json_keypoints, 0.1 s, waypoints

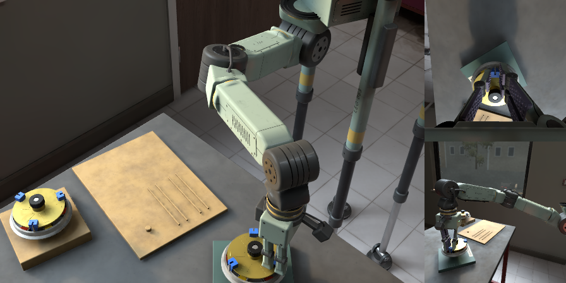R 555 531 920, 0 0 -100, 79 62 0, 16. Base. Camera 889 1048 1780, -27 -68 -68, -93 37 0
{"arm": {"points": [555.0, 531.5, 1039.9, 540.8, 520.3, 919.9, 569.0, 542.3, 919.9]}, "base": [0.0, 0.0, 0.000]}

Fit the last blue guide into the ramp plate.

{"arm": {"points": [554.4, 532.0, 1039.9, 538.0, 518.0, 919.9, 571.9, 544.6, 919.9]}, "base": [0.5, 0.1, 0.000]}
